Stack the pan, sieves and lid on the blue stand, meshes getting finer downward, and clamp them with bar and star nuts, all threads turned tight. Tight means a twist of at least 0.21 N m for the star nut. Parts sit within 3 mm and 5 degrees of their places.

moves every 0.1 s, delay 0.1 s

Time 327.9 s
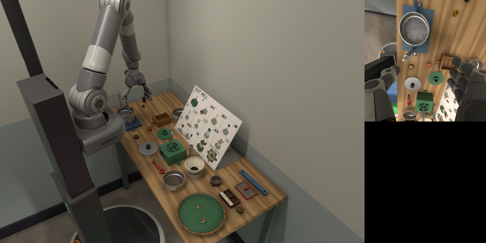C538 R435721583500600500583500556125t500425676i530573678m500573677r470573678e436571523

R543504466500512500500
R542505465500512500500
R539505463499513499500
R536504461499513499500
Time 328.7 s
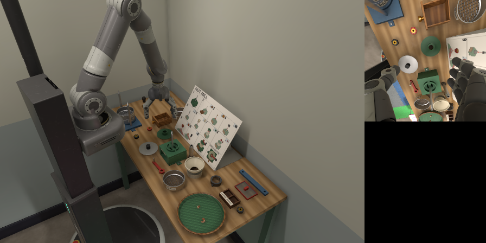C538 R469725550499600500598501520125t500425676i530573678m500573677r470573678e448569506

R521504451499513499500
R519504450500513500500
R516504448500513500500e508498474
R513504447499513500500e507498474
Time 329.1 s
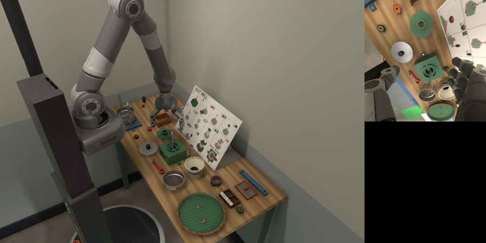C538 R479727528500600500600500500125t500425676i530573678m500573677r470573678e451568496

R510504447499512500500
R508505447500512500500
R507506447500512499500
R505507447499512499500
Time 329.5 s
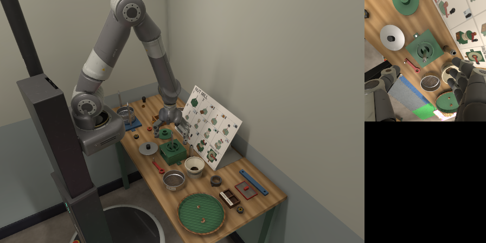C538 R484729505500600501598501481125t500425675i530573678m500573677r470573678e454567484

R503511448499512500500
R502517450499513500500
R502526454500515500500
R501533461500515500500
